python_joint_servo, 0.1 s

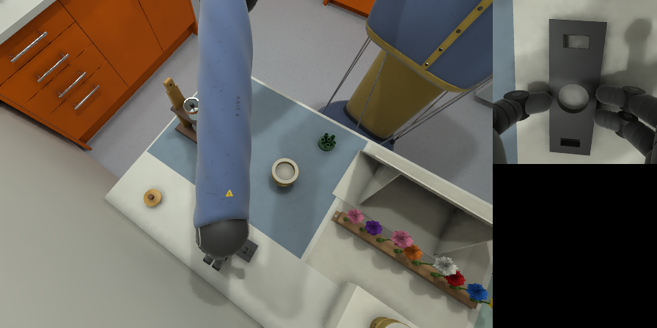R joints 96 5 -119 62 -67 18 132, 939 33 14, 0 1 -100, 95 31 0, 48, tips 0 -38 162, 15 33 160, -15 33 160. Torso joints 630. Base. Camera 885 102 782, -18 -27 -94, -76 65 -4
arm.servo_j([1.677, 0.080, -2.077, 1.078, -1.162, 0.322, 2.296])
arm.gripper.move(0.048)
arm.move_thumb(0.000, -0.038, 0.162)
arm.move_index(0.015, 0.033, 0.160)
arm.move_middle(-0.015, 0.033, 0.160)
torso.move(0.630)
base.move(0.000, 0.000, 0.000)

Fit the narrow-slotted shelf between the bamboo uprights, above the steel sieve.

arm.servo_j([1.678, 0.082, -2.075, 1.081, -1.162, 0.321, 2.297])
arm.gripper.move(0.032)
arm.move_thumb(0.000, -0.033, 0.160)
arm.move_index(0.015, 0.028, 0.159)
arm.move_middle(-0.015, 0.029, 0.160)
